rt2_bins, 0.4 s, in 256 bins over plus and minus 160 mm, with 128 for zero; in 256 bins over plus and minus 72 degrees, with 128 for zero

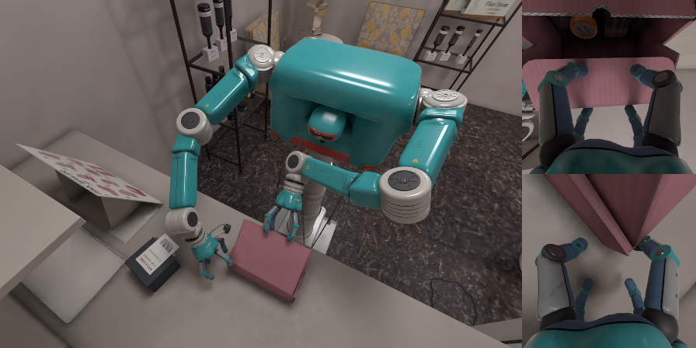R 582 -143 902, 4 45 -89, 99 12 11, 79, tips 0 -46 123, 46 0 123, 0 46 123, -46 0 123. L 442 4 1019, 79 10 -61, -49 69 -52, 80, tips 0 46 123, 46 0 123, 0 -47 123, -46 0 123. Base. Camera 747 93 1696, -55 -28 -79, -47 88 1

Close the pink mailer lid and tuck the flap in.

0 128 128 128 128 128 128 94 128 128 128 128 128 128 128 128 128 128 128 128 136 127 109 127 156 127 95 128 128 128 129 128 127 128 128 128 128 128 128 128 128 128
